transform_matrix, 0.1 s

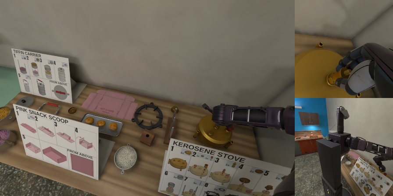R 424 -400 126, 0 0 -100, 37 -93 0, 8, tips 11 29 103, 22 50 104, 4 51 104, -8 34 50, -17 33 45. Base. Camera 125 -9 756, 62 -5 -78, -8 -100 0
matrix: 0.930 0.367 0.001 0.424 0.367 -0.930 0.004 -0.400 0.002 -0.003 -1.000 0.126; gripper: 0.008; thumb: 0.011 0.029 0.103; index: 0.022 0.050 0.104; middle: 0.004 0.051 0.104; ring: -0.008 0.034 0.050; little: -0.017 0.033 0.045
base: 0.000 0.000 0.000

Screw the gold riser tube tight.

matrix: 0.980 0.200 0.001 0.425 0.200 -0.980 0.005 -0.401 0.002 -0.004 -1.000 0.125; gripper: 0.000; thumb: 0.018 0.060 0.086; index: 0.017 0.035 0.097; middle: 0.005 0.036 0.096; ring: -0.008 0.035 0.048; little: -0.017 0.034 0.043
